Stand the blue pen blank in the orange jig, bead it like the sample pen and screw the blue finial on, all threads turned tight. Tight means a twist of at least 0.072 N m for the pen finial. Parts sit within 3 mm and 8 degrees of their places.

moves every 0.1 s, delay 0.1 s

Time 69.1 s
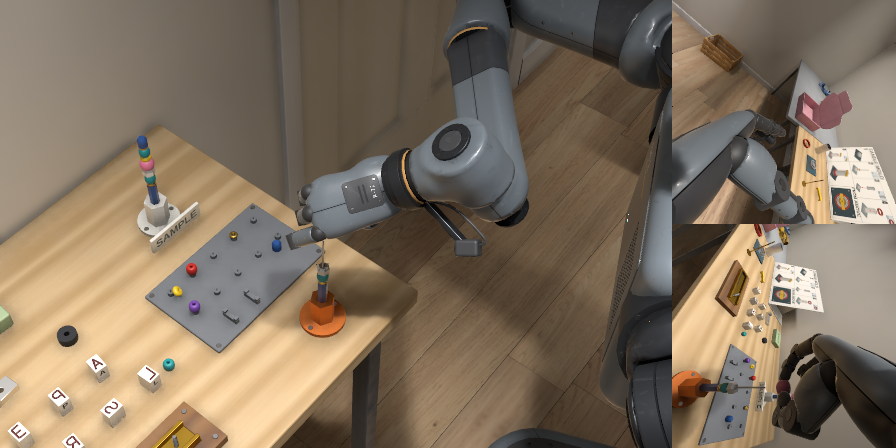C551 R495728438466580550410489457005t517531608i525560609m506545563r487542557e550701514 L512688304415526546534460585096t517513622i529394623m506393625r482393621e605743312

hold
R500502499496500502500
R501505499493500505500
R501507500491500506500
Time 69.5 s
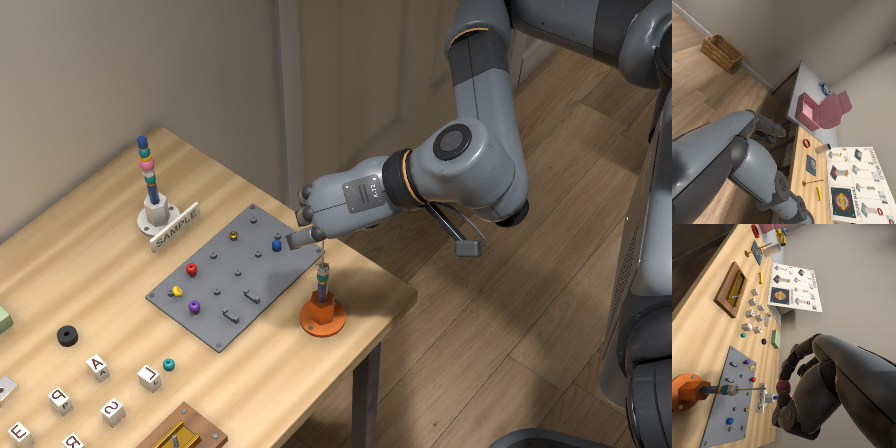C551 R495729438465581547410485458005t517531608i525560609m506545563r487542557e550702514 L512689304415526546534460585096t517513622i529394623m506393625r482393621e605743312

R501507501490500506500
R501508500493500504500
R501509500
R500510500
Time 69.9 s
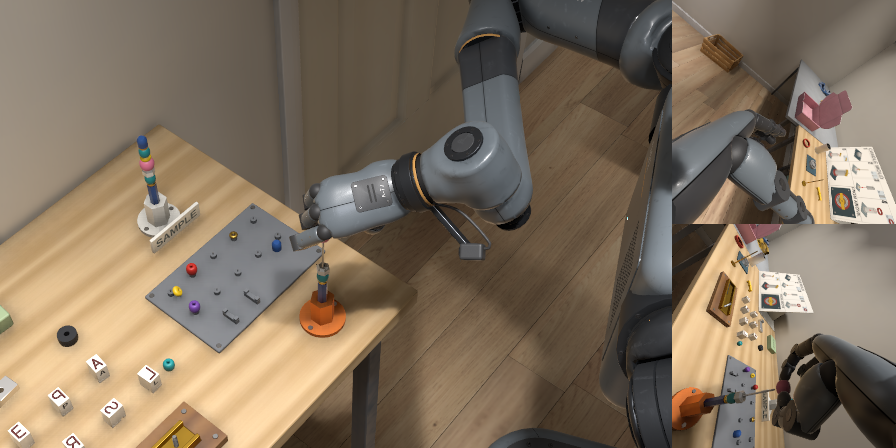C551 R496732437459583538412475460005t517531608i525560609m506545563r487542557e555706517 L512688304415526546534461585096t517513622i529394623m506393625r482393621e605744312

R499511500499500500500
R499511500497499498500
R500510500495499496500
R500509501491499494500
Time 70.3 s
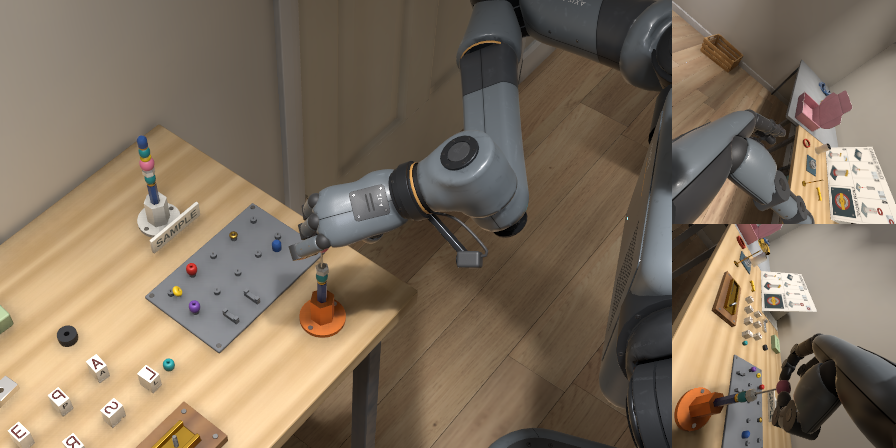C551 R495737437460585536412475461005t517531608i525560609m506545563r487542557e556709518 L512688304415526546534461585096t517513622i529394623m506393625r482393621e605743312

R499508501487499492500e514502511
R499508501486498490500
R498509501486498490500
R498509501487498491500
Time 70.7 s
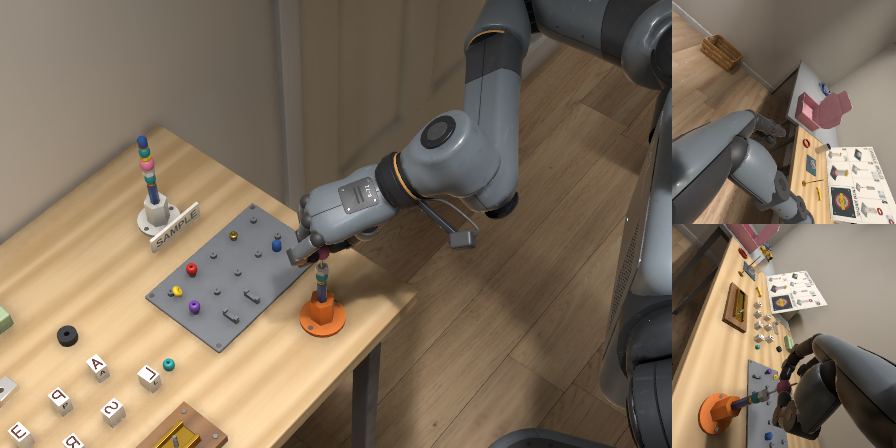C551 R496741437471594519409480463005t516531608i525560609m506545563r487542557e561710522 L512688304415526546534461585096t517513622i529394623m506393625r482393621e605743312

R498507501488499492500
R499508501492499494500
R500509501
R500506500
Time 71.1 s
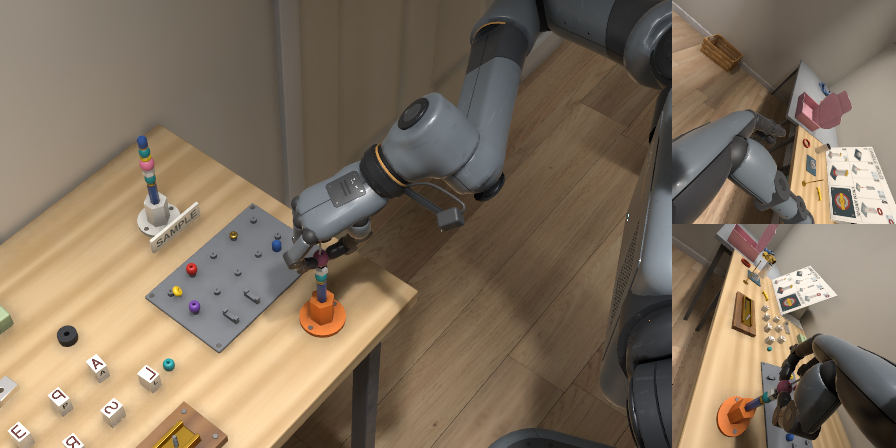C551 R495744437481598505408484464005t517531607i525560609m506545563r487542557e566711525 L512688304415526546534461585096t517513622i529394623m506393625r482393621e605744312

hold
hold
Rt502503499i500496498
R500501500t501501500i500499500
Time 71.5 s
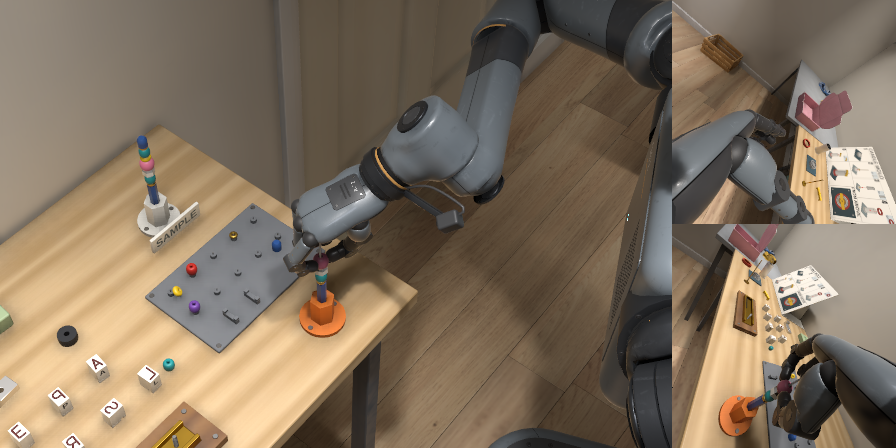C551 R495745437481598505408484464005t517531607i525560609m506545563r487542557e567712525 L512688304415526546534461585096t517513622i529394623m506393625r482393621e605744312

Rt500499500i500501500
R500501500i500501500
Rt499498500i500502500
R500498500t499497500i500502499
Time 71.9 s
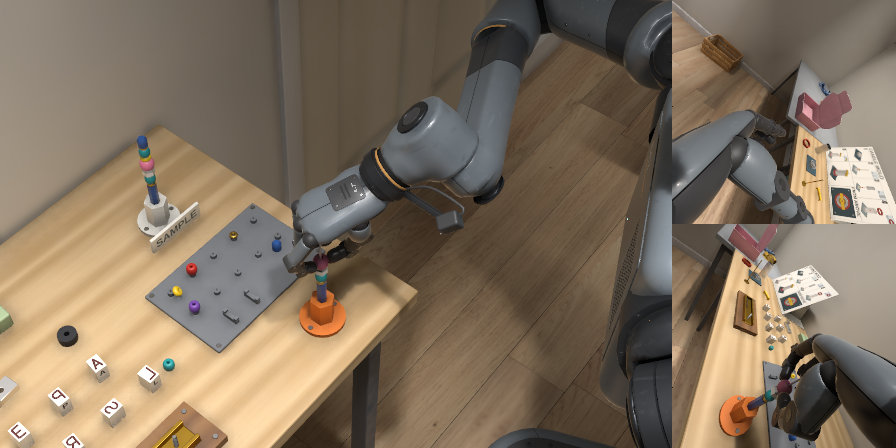C551 R495745437481598505408484464007t517530608i525561609m506545563r487542557e567712525 L512688304415526546534461585096t517513622i529394623m506393625r482393621e605743312

R500488500t500494501i501506499m500500502r500499501
R499475501t501497500m500500506r500499505
R494464501500500499500i500503501r500499505
R486462502m500500506r500499506e489475500
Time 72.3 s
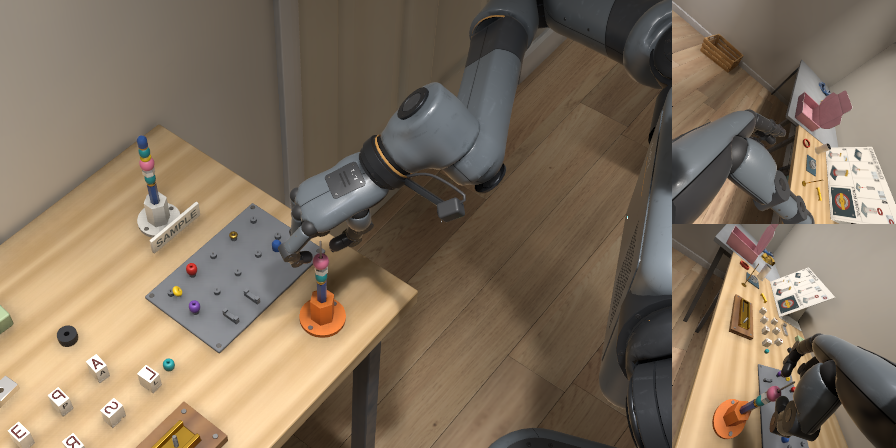C551 R495739437481598505408484464014t517525608i526567609m506545567r487541560e566710525 L512688304415526546534461585096t517513622i529394623m506393625r482393621e605743312

R472475505499499497500m500500505r500499505e486481494
R459493508499499495500m500499505e485491491
R456513509499499495500i500500499m500499504r500500502
R459527508500499495500
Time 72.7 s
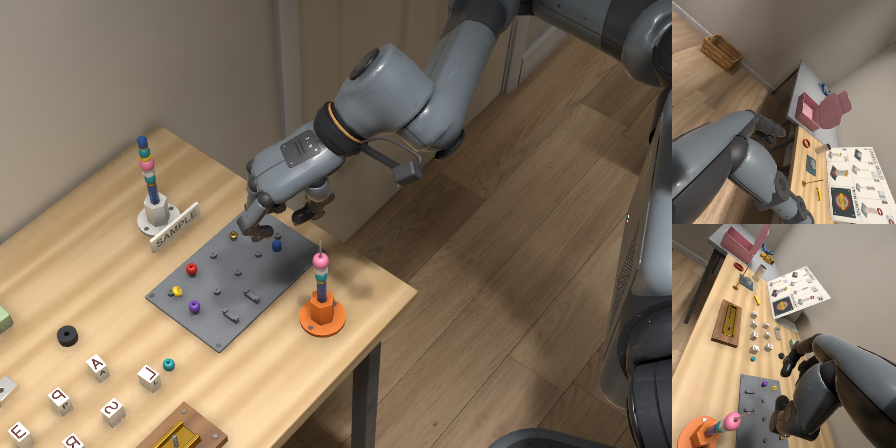C551 R482731439486599504408489463014t517526608i526567610m506544573r487540566e560703523 L512688304415526546534461585096t517513622i529394623m506393625r482393621e605743312

R463535507500499495500
R466537507499499496500
R466539507499499496500
R466539507499499496500
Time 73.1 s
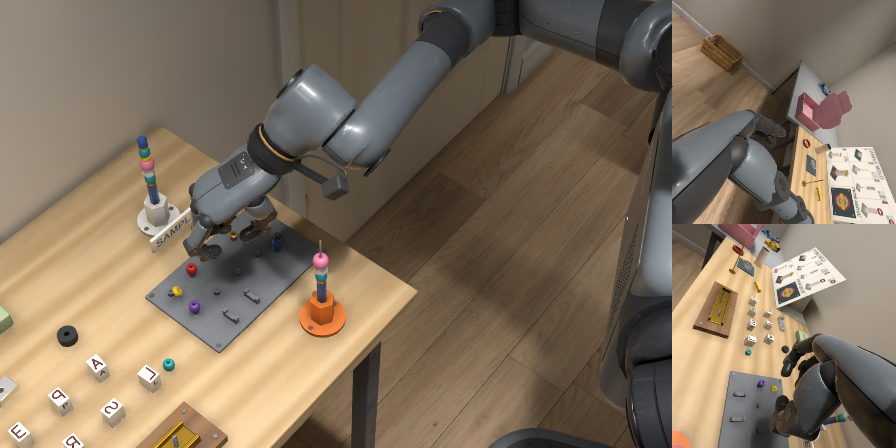C551 R466745442494600503408496462013t517526608i526567609m506544575r487540566e554707517 L512688304415526546534461585096t517513622i529394623m506393625r482393621e605744312

R466539506500498496500
R467538506500498497500
R472532506500499497500
R479525505500500498500
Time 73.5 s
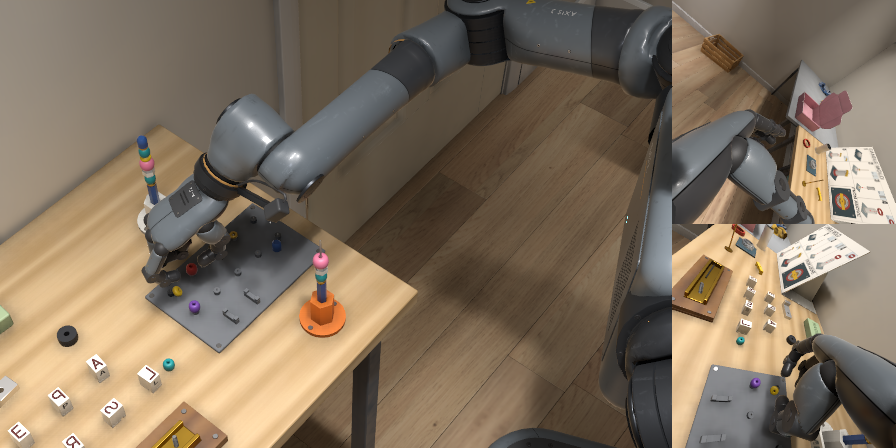C551 R452761445501600502409501460013t517526608i526567609m506544575r487540566e548711508 L512688304415526546534461585096t517513622i529394623m506393625r482393621e605744312

R488514503e494501491
hold
hold
hold
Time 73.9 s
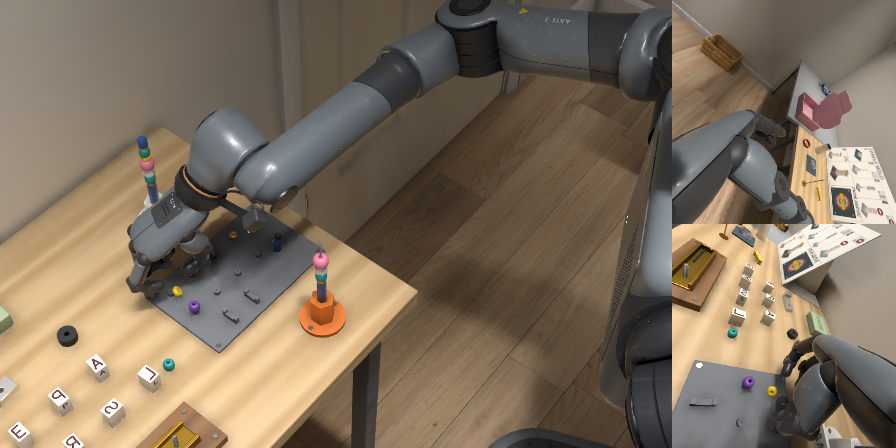C551 R448766446502600502409503460013t517526608i526567609m506544575r487540566e545712504 L512688304415526546534461585096t517513622i529394623m506393625r482393621e605744312

R500497499500496500500
R500493499501491501500
R500489500501487502500
R501488500501485502500
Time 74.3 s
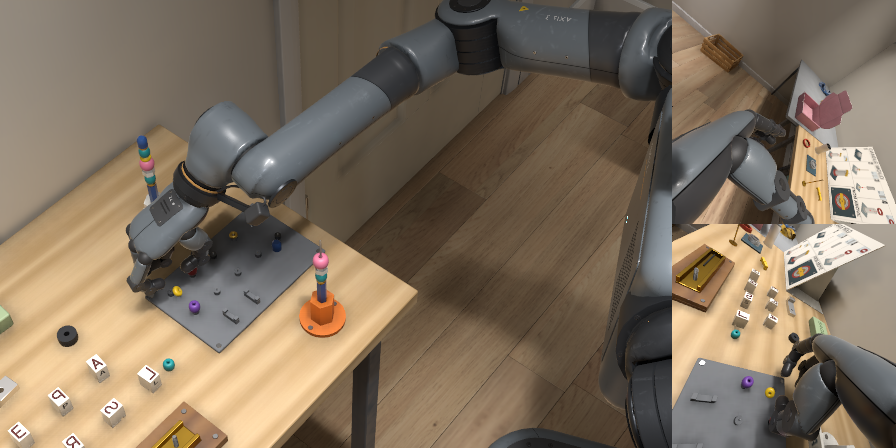C551 R448764446501600503412502452013t517526608i526567609m506544575r487540566e545711504 L512688304415526546534461585096t517513622i529394623m506393625r482393621e605744312

R500488500501486501500
R499491500501489501500
R500495499500494501500
R500499500500498500500
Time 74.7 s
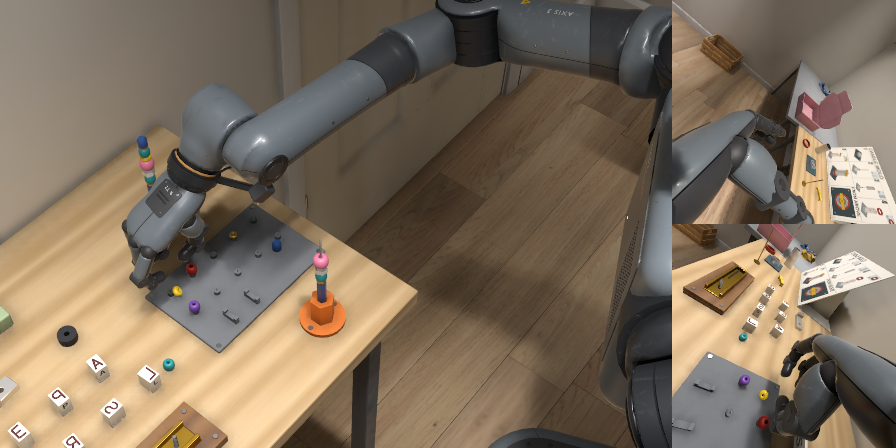C551 R448760445497600504423501437013t517526608i526567609m506544575r487540566e544708504 L512688304415526546534461585096t517513622i529394623m506393625r482393621e605744312

hold
R500500500
Ri500500501
Rt500498504i500504506
Rt499488512i501515514
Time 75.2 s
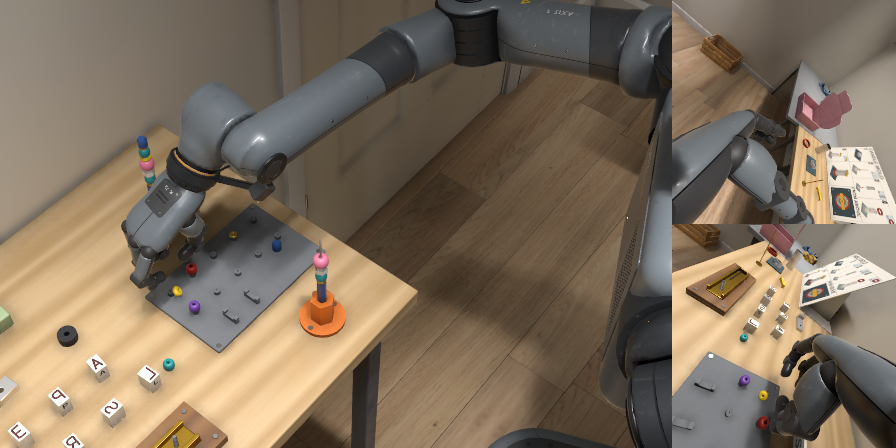C551 R448760445498600504423501436014t517525608i526567609m506544575r487540566e544708504 L512688304415526546534461585096t517513622i529394623m506393625r482393621e605744312

Rt499473515i502529514
Rt500470510i502528508
Rt501476502i502521500
hold
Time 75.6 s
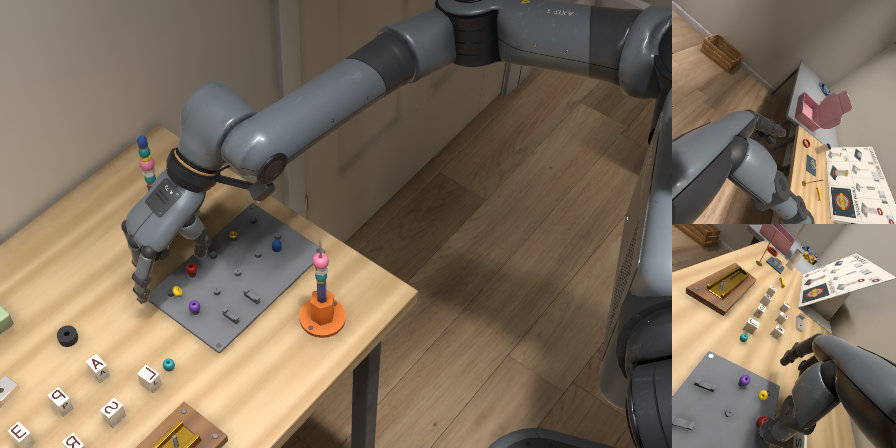C551 R448760445498600504423501436058t516497623i528599625m506544575r487540566e544708504 L512688304415526546534461585096t517513622i529394623m506393625r482393621e605744312

Rt500493499
Ri500501500
hold
R500500500500499500500t500510502i499491502
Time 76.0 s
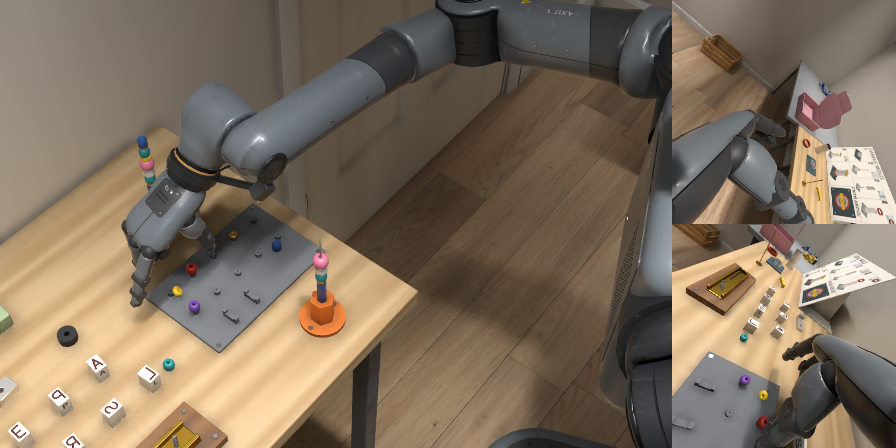C551 R448760445498600504423501436071t517487622i529606623m506544575r487540566e544708504 L512688304415526546534461585096t517513622i529394623m506393625r482393621e605744312

R500500500500496501500t500516502i499488502
R500500499500492501500t500517501i499489500
R501501500501490501500t500512500i499490499
R501501499501490501500t500511500i499490500
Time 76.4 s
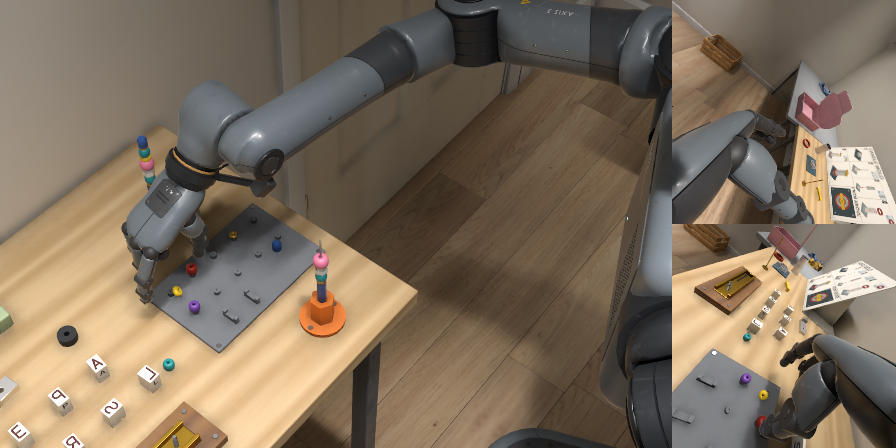C551 R448760445496600504428500430047t517504624i528592625m506544575r487540566e544708504 L512688304415526546534461585096t517513622i529394623m506393625r482393621e605744312

R500501500501490501500t500513500i499487500
R500500500501490501500t500515500i499487500
R500501499501490501500t500510500i499488500
R501501499501490501500t500507500i499488500
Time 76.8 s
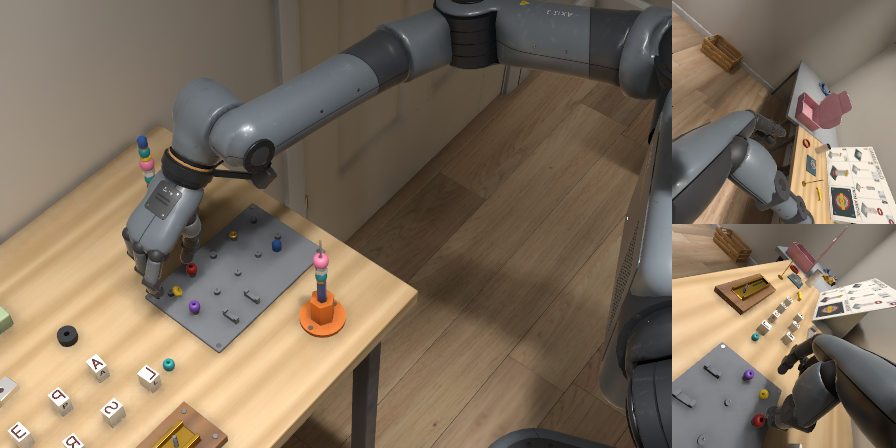C551 R448760445494600505438500421027t517517624i526579625m506544575r487540566e543708503 L512688304415526546534461585096t517513622i529394623m506393625r482393621e605744312

R501501499501489501500t500506500i499489500
R500501500501490501500t500503500i499495500
R500501500501490501500t500503500i500496500
R500501500501490501500t500501500
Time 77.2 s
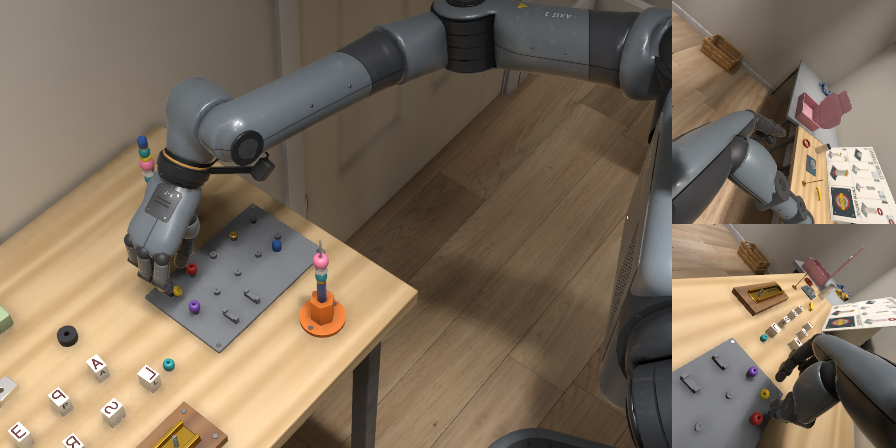C551 R448761445491599506451501413013t517525624i525566625m506544575r487540566e542708501 L512688304415526546534461585096t517513622i529394623m506393625r482393621e605744312

R500500499501490501500t500505499i499494499m500500498r500500499
R500500500501490501500t500502500i500499500m500501500r500500501
R500501500500489501500t500502500i500501500m500500501r500500501
R501501499500489501500m500500501
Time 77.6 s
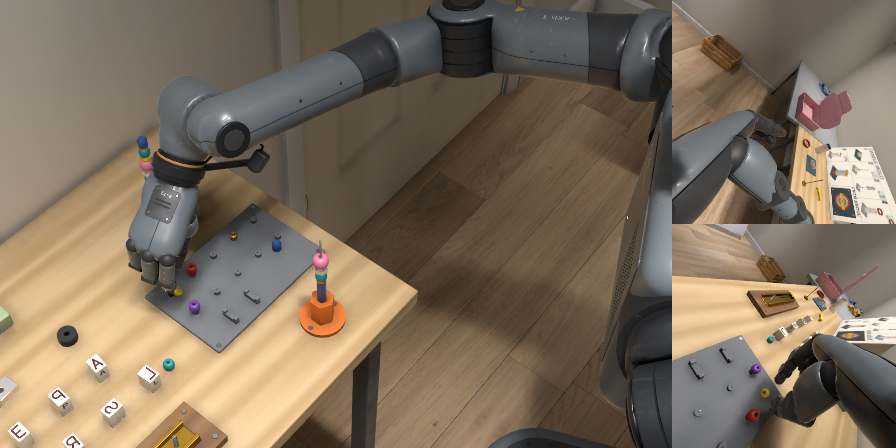C551 R448761445488599505467501406008t517528623i525562625m506544574r487540566e541708499 L512688304415526546534461585096t517513622i529394623m506393625r482393621e605744312

R501501499501490502500
R500501500501490502500e495495494
R500501500501490501500
R500501500501490501500
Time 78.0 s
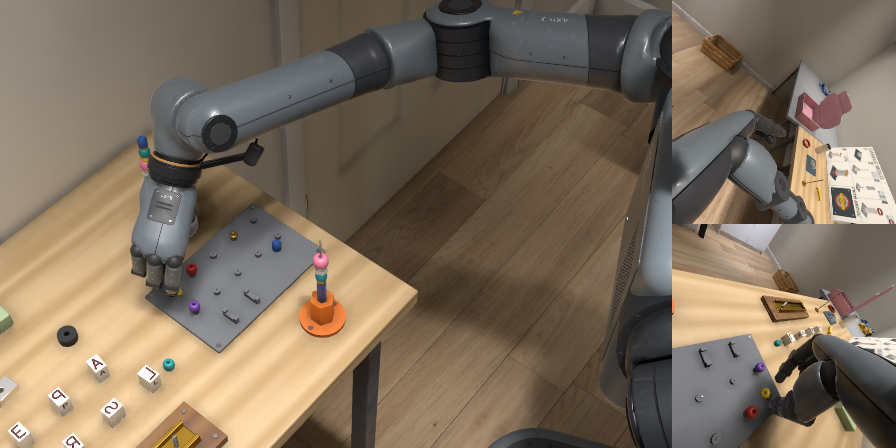C551 R448762445485599504482501402009t517529624i525564625m506544575r487540567e539708496 L512688304415526546534461585096t517513622i529394623m506393625r482393621e605744312

R501501499501490501500
R501500499501492501500
R500500500500495500500
hold
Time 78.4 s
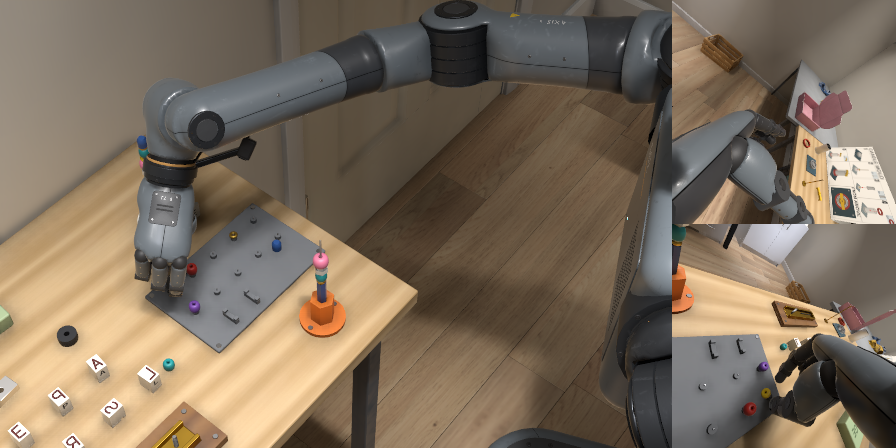C551 R448762444483599503495502400009t517529624i525564625m506544575r487540567e538707493 L512688304415526546534461585096t517513622i529394623m506393625r482393621e605744312

R500500500500500500500
hold
hold
R500506500
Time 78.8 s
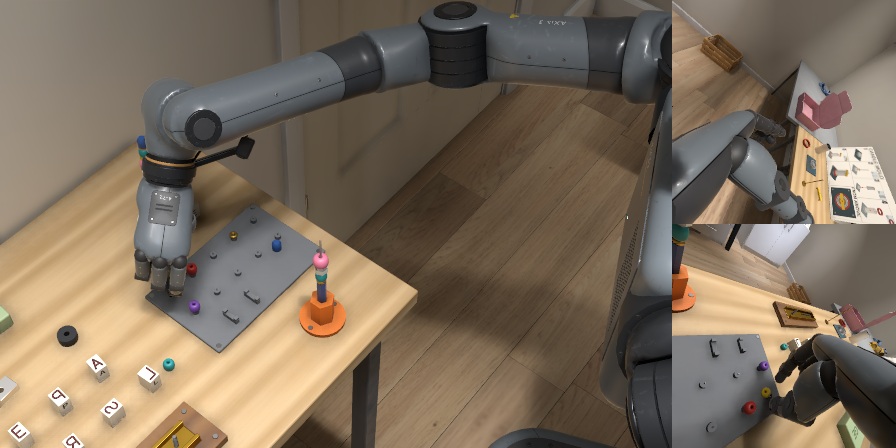C551 R448762444483599503495502400009t517529624i525564625m506544575r487540567e538707493 L512688304415526546534461585096t517513622i529394623m506393625r482393621e605744312

R500512500
R501516500
R500514501
R500509500
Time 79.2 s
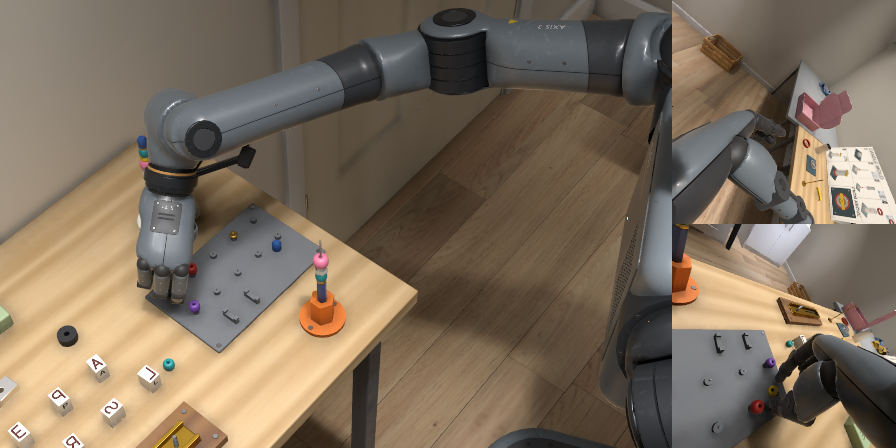C551 R448767444484599503495502400009t517529624i525564625m506544575r487540567e538709492 L512688304415526546534461585096t517513622i529394623m506393625r482393621e605744312

hold
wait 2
Rt500505500i500496500
hold
Rt500505500i500496500
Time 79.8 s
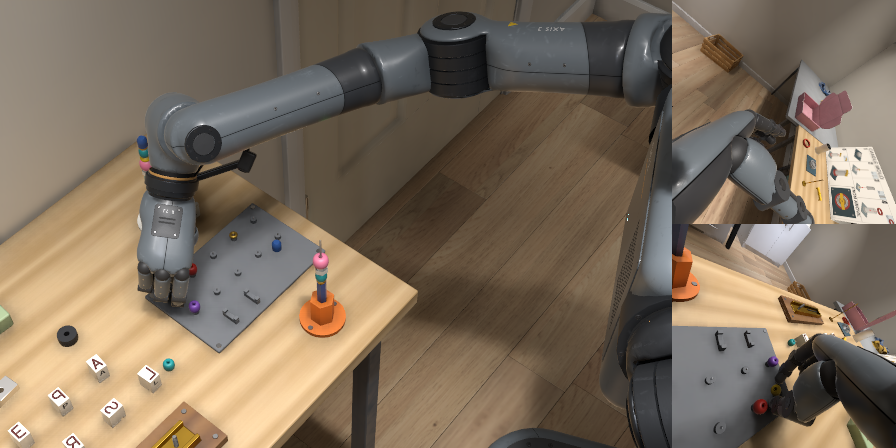C551 R448768444483599503495502400007t517530624i525562625m506544575r487540567e538710491 L512688304415526546534461585096t517513622i529394623m506393625r482393621e605744312

Rt500505500i500496500
Rt500501500i500496500
Rt501503499i500497499r500500499
Rt501507497i500494497m500500497r500500497
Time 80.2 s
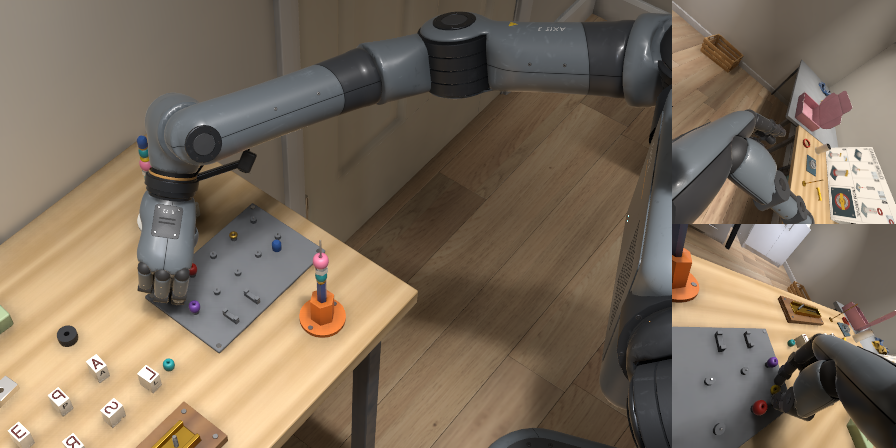C551 R448768444483599503495502400001t517534624i525559625m506544575r487540567e538710491 L512688304415526546534461585096t517513622i529394623m506393625r482393621e605744312

R500502502501500500500t501508497i500493497
R500498501t501508498m500500497r500500497
R501492501m500500497r500500497
R501486500i499493498m500500497r500500497
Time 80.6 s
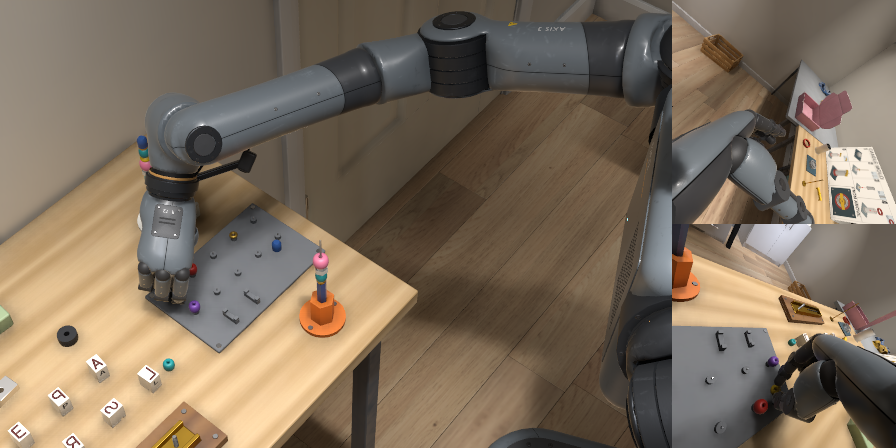C551 R448768444483599503495502400000t516535623i525558624m506544572r487540564e538710491 L512688304415526546534461585096t517513622i529394623m506393625r482393621e605744312

R501482500500500499500t502503499i500496499m500500497r500500497
R503474500500502496500t502502499i500497499m500500497r500501498
R507464498499505491500
R511457497499507487500t501503499r500501500e497477501
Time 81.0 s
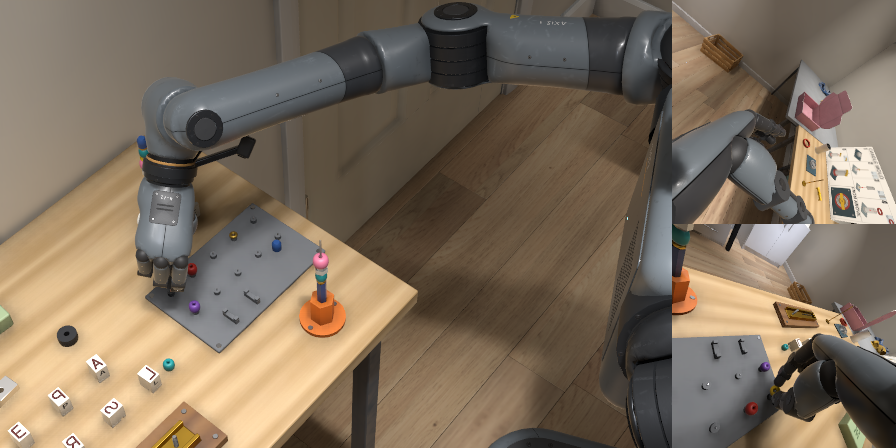C551 R449760444486599504494503400000t517536623i524558624m506544568r487541560e538707493 L512688304415526546534461585096t517513622i529394623m506393625r482393621e605744312

R513454498499508485500m500500501e497475500
R515454498499508485500e497477500
R517457497499508485500t501505499i500496499e499480501
R522463497499509484500i500495499m500500499r500500499e500482505
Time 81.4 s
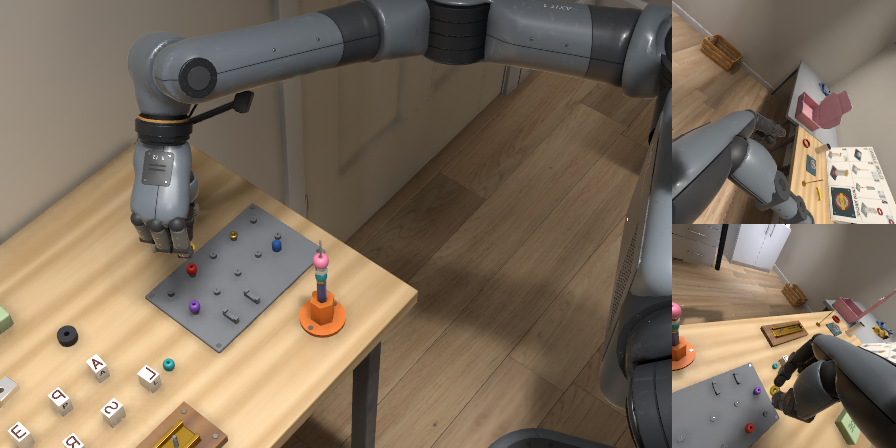C551 R455741443506600502484503401000t517535623i524558624m506544568r487541560e536697493 L512688304415526546534461585096t517513622i529394623m506393625r482393621e605744312

R529472496499509484500t501506499m500500498
R536482495499508484500t501505499i500494498
R541491494499508484500t501506499
R545497493499508484500t500504499i500497499r500501499
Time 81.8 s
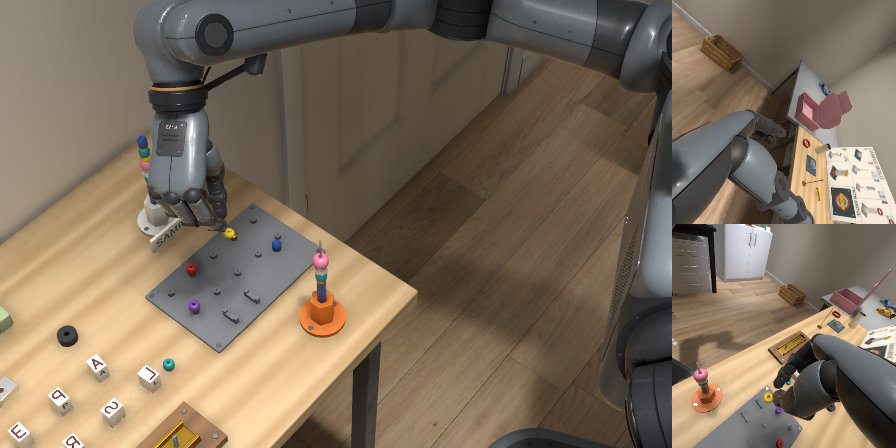C551 R465729442526597500474507404000t517538623i524555624m506544567r487541559e539692499 L512688304415526546534460585096t517513622i529394623m506393625r482393621e605744311

R547500493499508485500t499498501i500503502m500500509r500499508
R543502494499507486500t500501501i500500502e518506524
R536503495499506488500t500501501i500498501r500499506e515502519
R524502496499504492500t500503501i500495500e510502512
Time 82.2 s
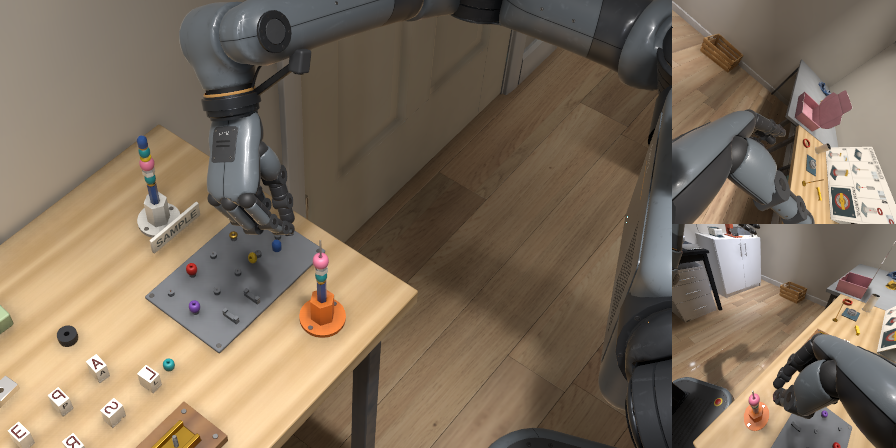C551 R487727438548588494464513408000t517539623i524555625m506544573r487540565e546695510 L512688304415526546534460585096t517513622i529394623m506393625r482393621e605744312

Rt500503499i499495498m500500499
R502500499t501508497i499490496m500500497r500500497
Rt501505498i500494498
Rm500500497r500500497
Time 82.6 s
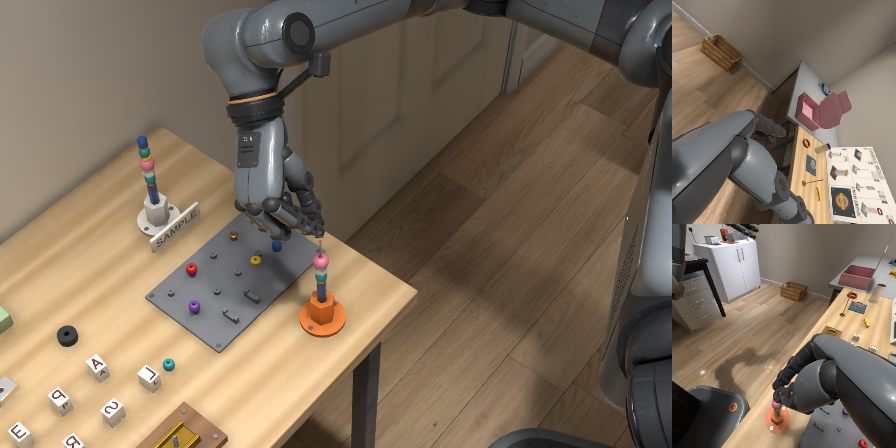C551 R493728437553584491461515409000t516541624i524552625m506544574r487540566e548696513 L512688304415526546534461585096t517513622i529394623m506393625r482393621e605744312

Ri500496499m500500497r500500498
Rt500498501i500504501m500500498
Rt500481503i502519503m500500501
Rt498466502i504540502m500500503r500500502
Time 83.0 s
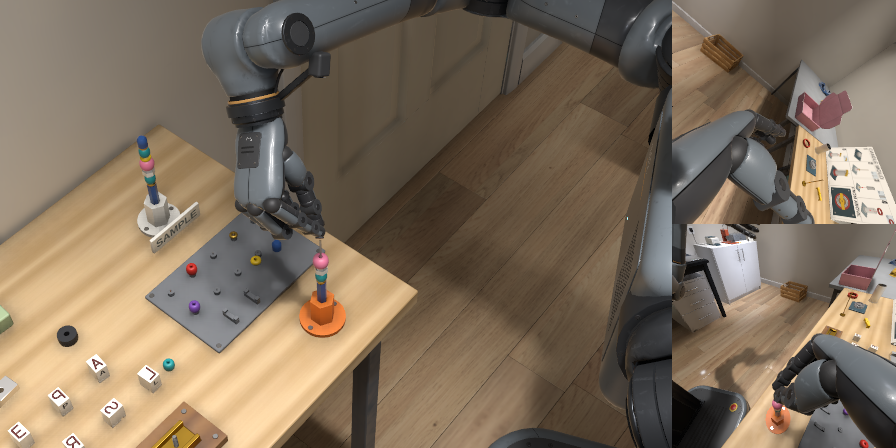C551 R494728437554584491462515409000t516540624i524552625m506544570r487540563e548696513 L512688304415526546534461585096t517513622i529394623m506393625r482393621e605744312

Rt501459499i504542499m500500504r500500504
Rt502468497m500500503r500500504
Rt502480497i502517496
Rt500488497
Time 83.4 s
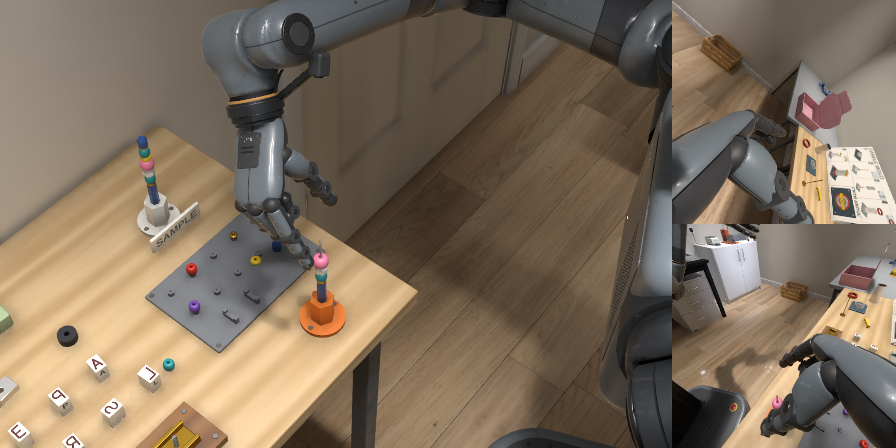C551 R493728437554584491462515409054t517500625i528596626m506544574r487540566e548696513 L512688304415526546534461585096t517513622i529394623m506393625r482393621e605744312

Rt500493498
hold
R499501501500499501500t500508501i500496501
R496505504499496503500t500515501i499491501
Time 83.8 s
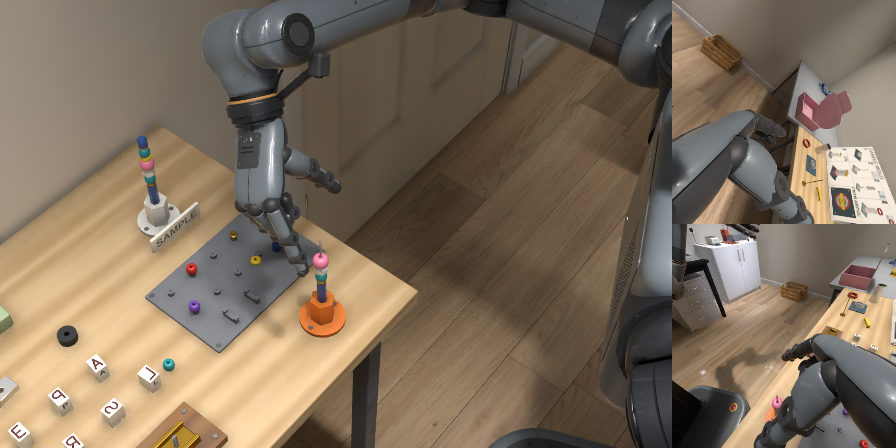C551 R493728437554584491462515409070t517488622i529605624m506544575r487540567e548696513 L512688304415526546534461585096t517513622i529394623m506393625r482393621e605744312

R493509508499493505500t500516497i499489501
R491511510499491506500t500513491i499489497
R490511510499490506500t500513485i499489492
R490512510498490507500t500511488i499489487
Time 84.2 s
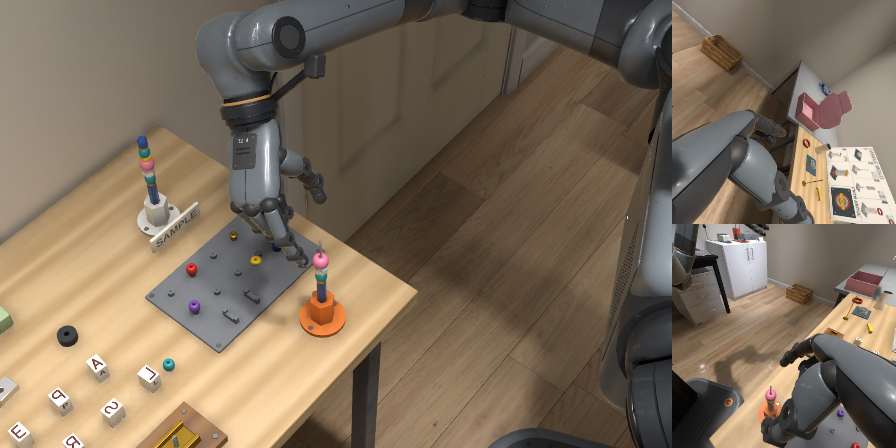C551 R491731440549587495469512406045t517506620i528591625m506544575r487540567e548697512 L512688304415526546534461585096t517513622i529394623m506393625r482393621e605744312

R490513509498491507500t500511493i499489487
R491514509499491507500t500510498i499489492
R492514509499490507500t500510500i499490497
R492514508499490506500t500503500
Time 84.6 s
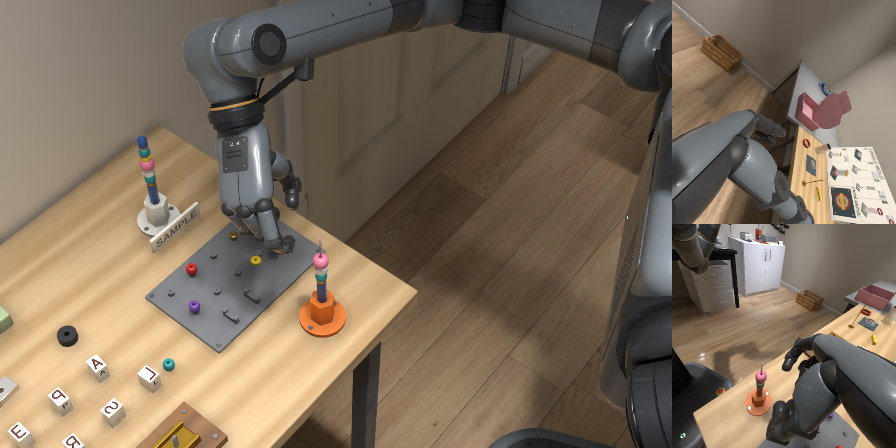C551 R487736444541591498480507402025t517519608i527577611m506544575r487540567e546700510 L512688304415526546534461585096t517513622i529394623m506393625r482393621e605744312

R492514508499491506500i500495500
R492514508498491507500i500495500
R493514508498490507500t500500499
R493515508499490507500t500503500
